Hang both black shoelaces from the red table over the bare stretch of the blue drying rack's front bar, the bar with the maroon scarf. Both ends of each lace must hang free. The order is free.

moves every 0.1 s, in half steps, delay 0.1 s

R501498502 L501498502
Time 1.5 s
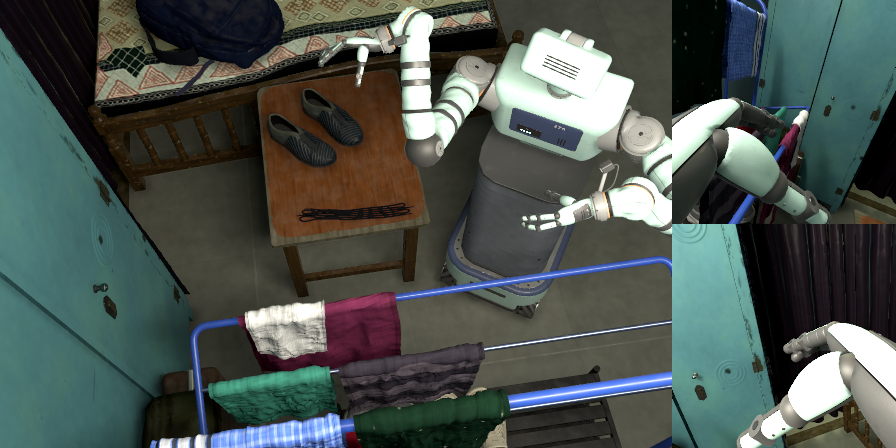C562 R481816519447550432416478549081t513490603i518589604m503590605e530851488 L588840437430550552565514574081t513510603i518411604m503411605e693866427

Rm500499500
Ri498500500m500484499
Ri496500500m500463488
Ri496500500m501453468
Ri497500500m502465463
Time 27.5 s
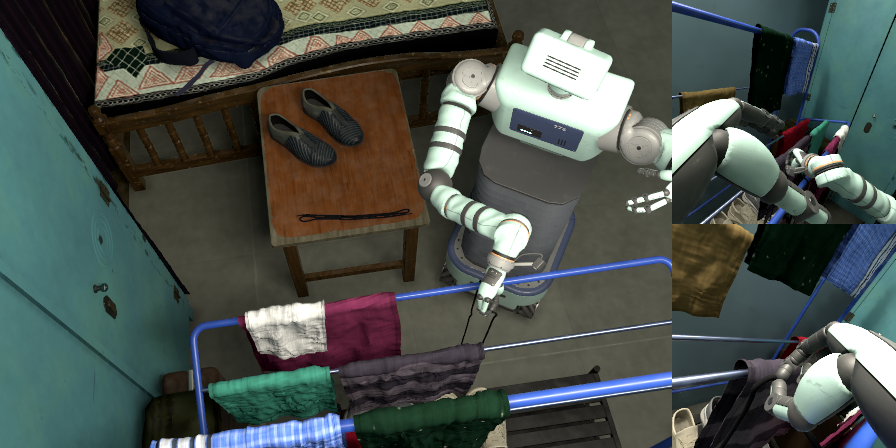C562 R564893395502590456431470435000t514532591i516544592m505537556e539891485 L636821436419549533545514588081t513510603i518411604m503411605e727862451

hold
hold
hold
hold
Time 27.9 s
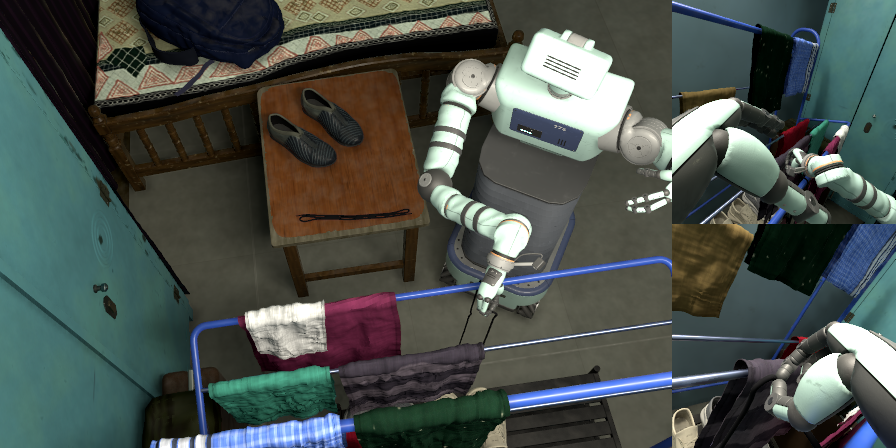C562 R564893395502590456431470435000t515532591i516544592m505537556e539891485 L636821436419549533545514588081t513510603i518411604m503411605e727862451

hold
hold
hold
hold
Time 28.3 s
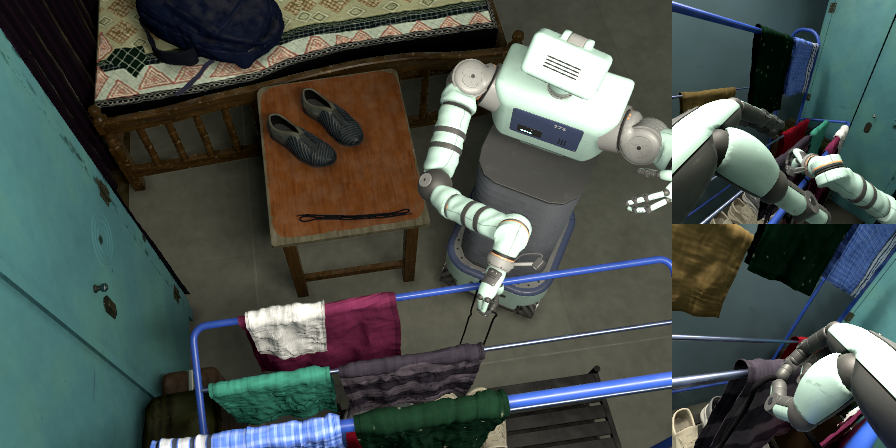C562 R564893395502590456431470435000t515532591i516544592m505537556e539891485 L636821436419549533545514588081t513510603i518411604m503411605e727862451

hold
hold
hold
hold
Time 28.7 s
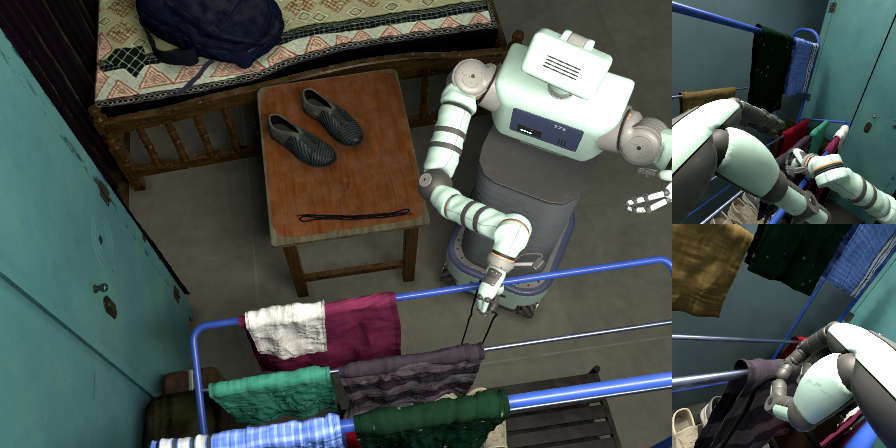C562 R564893395502590456431470435000t514532591i516544592m505537556e539891485 L636821436419549533545514588081t513510603i518411604m503411605e727862451

hold
hold
hold
hold
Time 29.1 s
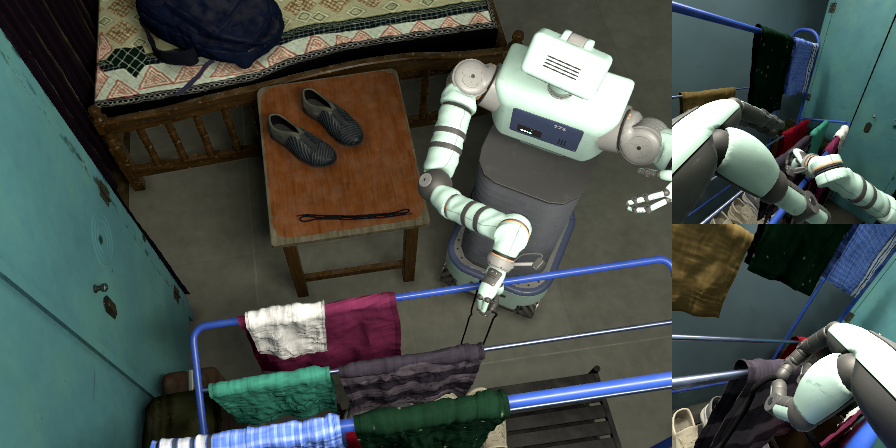C562 R564893395502590456431470435000t514532591i516544592m505537556e539891485 L636821436419549533545514588081t513510603i518411604m503411605e727862451

Rt500503498i500498498m500500501
Rt500498499i499503499m500500504
Rt500495499i499508499m500500505
Rt500494500i499509500
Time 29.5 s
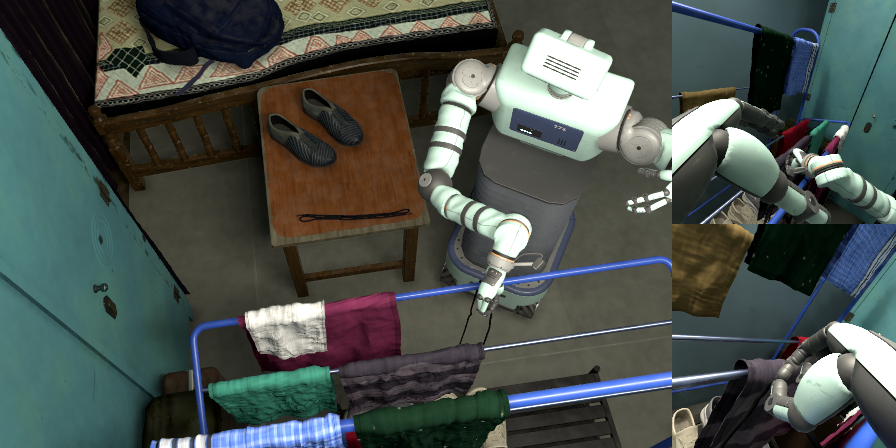C562 R564893395502590456431470435000t514530591i515547591m505537559e539891485 L636821436419549533545514588081t513510603i518411604m503411605e727862451

Rt500495500
Rm500500502
hold
hold
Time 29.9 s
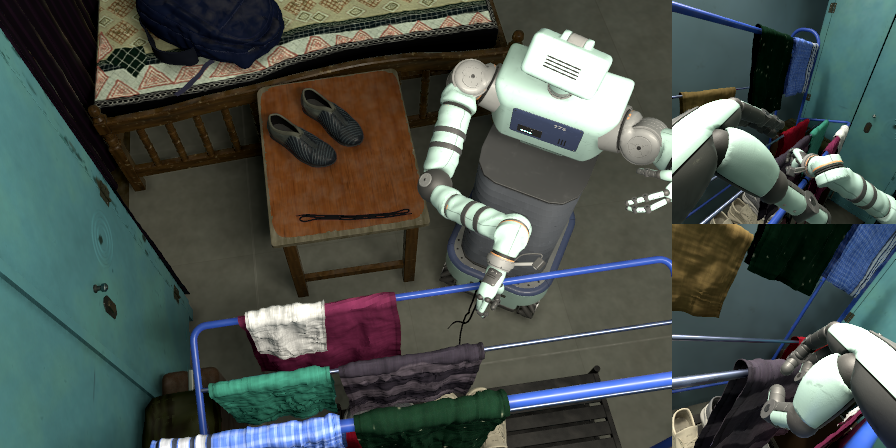C562 R564893395502590456431470435007t514526591i515553592m505537561e539891485 L636821436419549533545514588081t513510603i518411604m503411605e727862451

hold
hold
R498486507501498502500
R497470510500496504500
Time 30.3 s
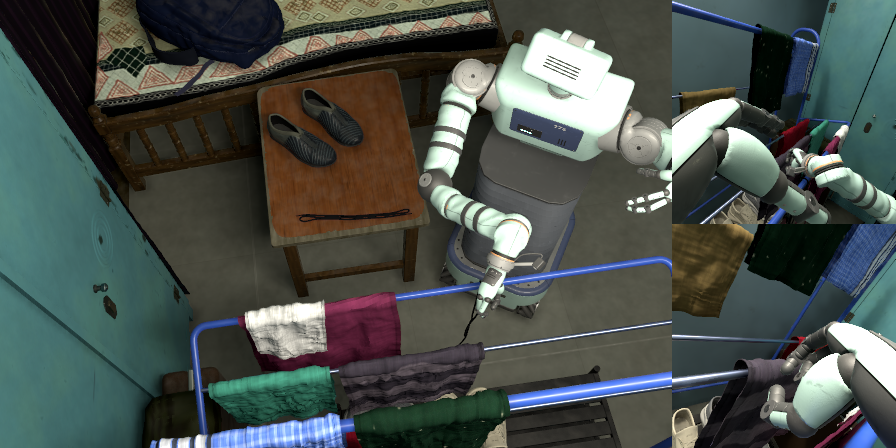C562 R564893395502590456431470434007t514526591i515554592m505537562e539891485 L636821436419549533545514588081t513510603i518411604m503411605e727862451

R494446513498494507500
R492424518497492510500
R485410527497488514500e478460500
R473406536498486518500e466458507
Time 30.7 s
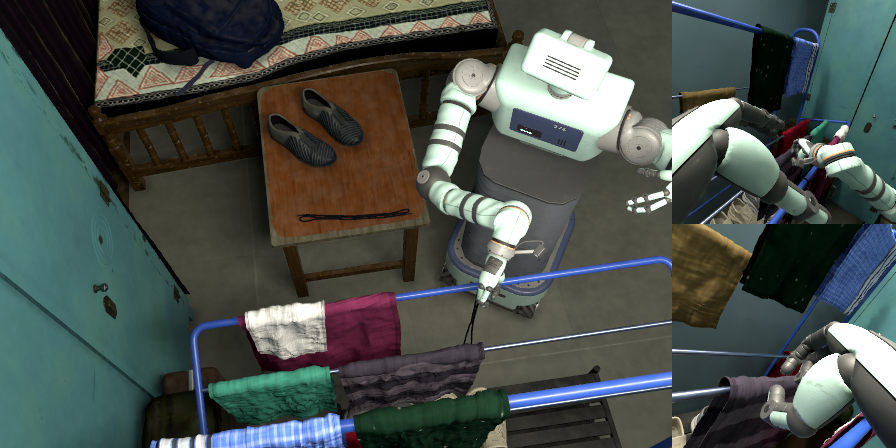C562 R562880398498589455437464431007t514526591i515554592m505537562e537887485 L636821436419549533545514588081t513510603i518411604m503411605e727862451

R456422552498484518500e450474520
R437446565498482518500
R422472571498484518500
R417494573498486518500
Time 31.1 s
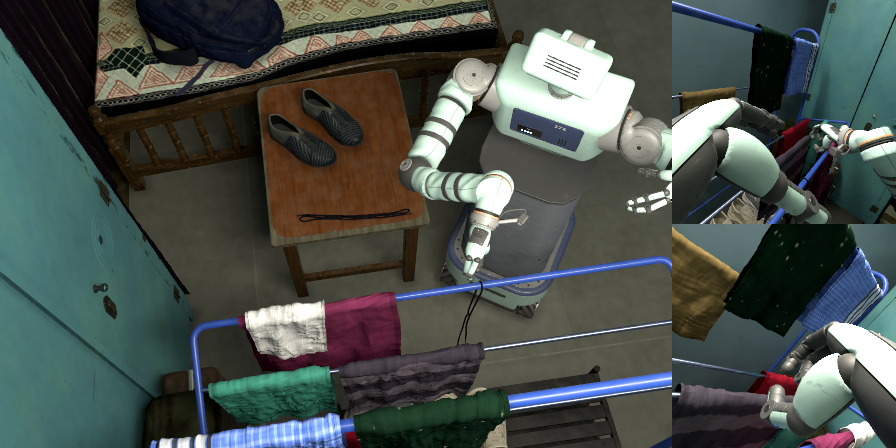C562 R551865409492588453452455425007t514526591i515554592m505537562e526882489 L636821436419549533545514588081t513510603i518411604m503411605e727862451

R415504574498488516500
R417508573498488516500
R417510573499486515500
R417510573499486515500
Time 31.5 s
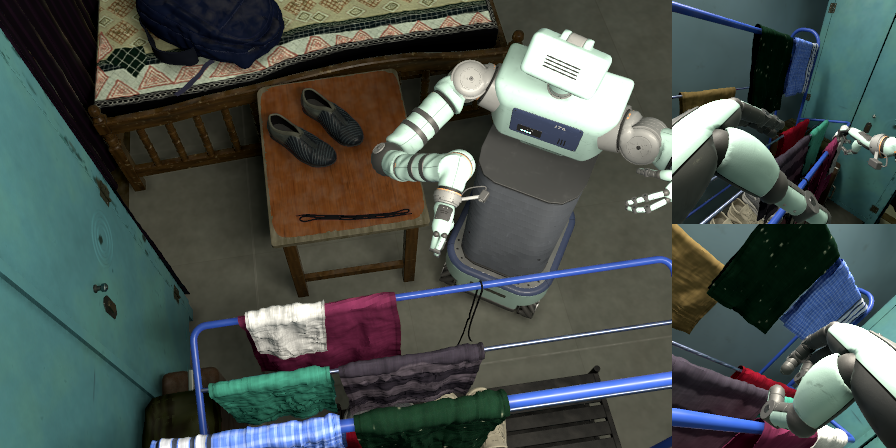C562 R532866425485585450466448422007t514526591i515554592m505537562e509887505 L636821436419549533545515588081t513510603i518411604m503411605e727862451

R415508574499488515500
R415508574499488515500
R417510573499486513500
R419514574499486513500
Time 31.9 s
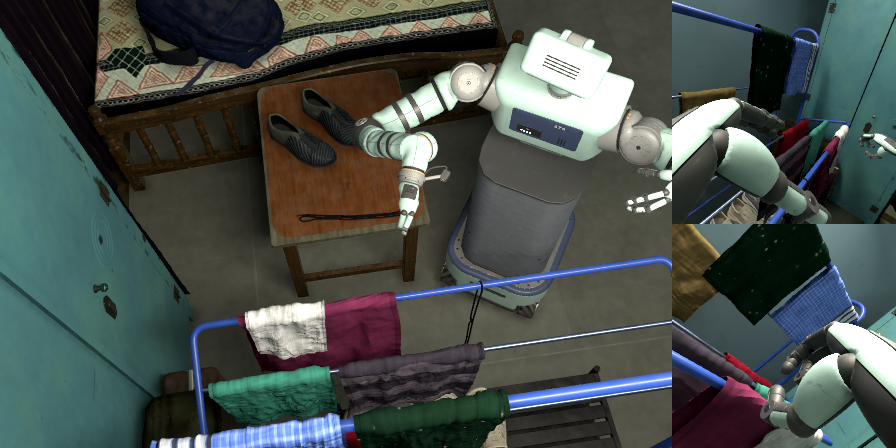C562 R513868441481582447481444420007t514526591i515554592m505537562e496892528 L636821436419549533545515588081t513510603i518411604m503411605e727862451

R425520576499488515500
R429528577499488515500
R438540578501488513500e514536602
R447552579502488512500e525546593
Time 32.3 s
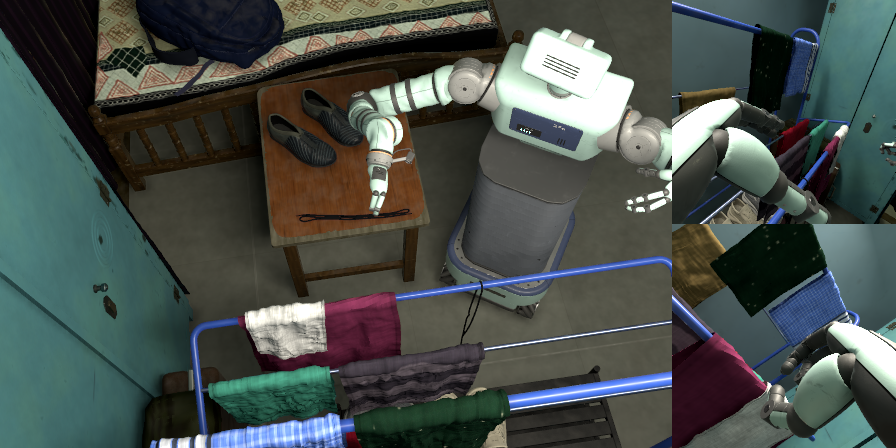C562 R496874457478580444496441419007t514526591i515554592m505537562e493896555 L636821436419549533545515588081t513510603i518411604m503411605e727862451

R461564577504490511500e533550586
R473574575505492509500e542552580
R484582569507492506500e549552571
R497586563508492503500e555552564
